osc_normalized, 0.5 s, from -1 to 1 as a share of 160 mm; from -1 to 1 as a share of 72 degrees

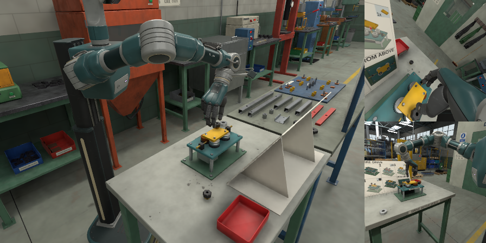R 541 -104 175, 0 0 -100, -39 -92 0, 50, tips 15 14 124, 24 79 125, 6 79 125, -10 40 66, -22 40 59. Base. Camera 584 -860 566, -20 86 -46, 98 21 -3

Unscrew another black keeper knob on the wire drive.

[0.007, 0.245, -0.052, -0.001, -0.004, -0.184, -0.02, 0.000, 0.000, 0.000, 0.000, 0.000, 0.000, 0.000, 0.000, 0.000, 0.000, 0.000, 0.000, 0.000, 0.000, 0.000, 0.000, 0.000, 0.000]
